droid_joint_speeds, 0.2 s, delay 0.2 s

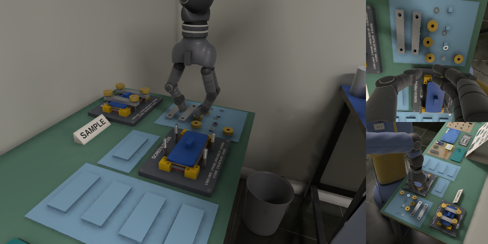R joints 113 18 -108 120 -71 15 -29, 592 35 881, -2 0 -100, -77 -64 2, 24, tips 0 -24 177, 15 23 178, -15 23 178. Torso joints 563. Camera 114 341 1157, 75 -44 -50, -49 -87 4

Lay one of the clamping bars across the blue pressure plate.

[-0.02, 0.10, -0.17, -0.26, 0.05, 0.00, -0.34, 0.84, 0.000, 0.000, 0.000, 0.000, 0.000, 0.000, 0.000, 0.000, 0.000, -0.002]
